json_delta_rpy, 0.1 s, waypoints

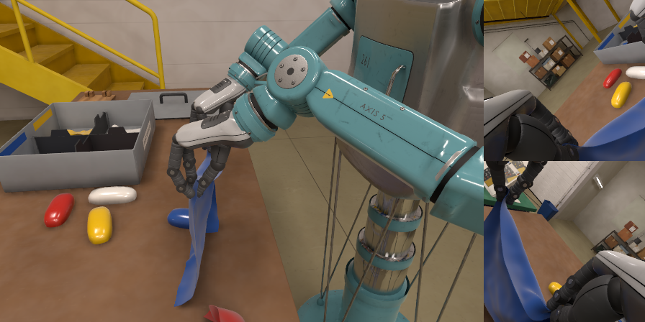R 462 5 210, 14 4 -99, 96 25 15, 0, tips 13 40 125, 25 46 124, 3 52 127. L 496 195 234, 23 -6 -97, -94 25 -23, 0, tips 13 -39 125, 20 -50 125, 4 -49 125. Base. Camera 489 628 510, -13 -87 -48, -99 15 0

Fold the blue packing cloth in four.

{"right": {"position": {"x": 13.3, "y": -9.0, "z": 26.3}, "rotation": {"roll": -0.2, "pitch": -1.1, "yaw": -1.5}, "thumb": {"thumb_x": 4.3, "thumb_y": 21.3, "thumb_z": -8.2}, "index": {"index_x": -5.5, "index_y": -10.5, "index_z": -4.9}, "middle": {"middle_x": 1.8, "middle_y": -8.2, "middle_z": -4.3}}, "left": {"position": {"x": 8.1, "y": -6.1, "z": 22.4}, "rotation": {"roll": 0.4, "pitch": 0.5, "yaw": 1.5}, "thumb": {"thumb_x": 3.8, "thumb_y": -20.9, "thumb_z": -8.5}, "index": {"index_x": -0.2, "index_y": 13.7, "index_z": -5.5}, "middle": {"middle_x": 0.7, "middle_y": 5.2, "middle_z": -2.9}}, "base": {"forward": 0.0, "left": 0.3, "turn_left": 0.0}}
